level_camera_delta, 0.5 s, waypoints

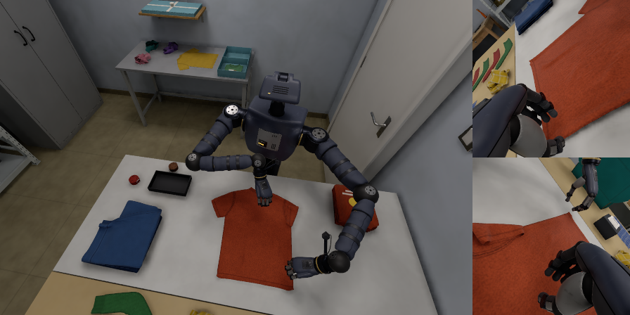R 162 1002 537, -1 100 0, 33 1 -95, 26, tips 15 26 124, 21 67 125, 4 68 125, -13 68 122, -27 70 109. L 276 1027 218, 0 100 -2, 100 0 -8, 30, tips 15 -24 124, 21 -69 126, 4 -69 125, -13 -69 122, -27 -72 109. Base. Camera 1908, 1 78 63, 100 -2 0

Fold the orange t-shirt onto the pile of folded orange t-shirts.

R597533498500521499501t500500500i500500500m500500500r501501501l500500500 L490522470496500501501t500500500i500500500m500500500r500500500l500500500
